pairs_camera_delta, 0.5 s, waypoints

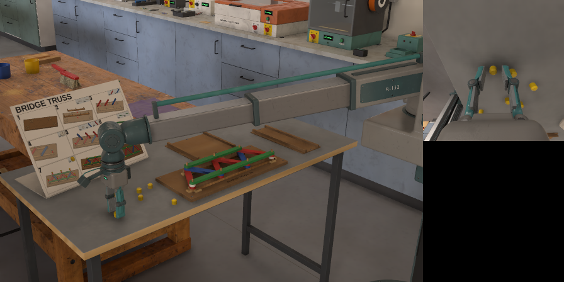R -276 198 1522, -1 92 39, -66 -30 69, 34. Base. Camera 790, 1 -92 -38

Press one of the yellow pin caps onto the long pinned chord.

position x=+0 y=+2 z=+1 grip=-34 | base forward=+0 left=+0 turn_left=+0.0
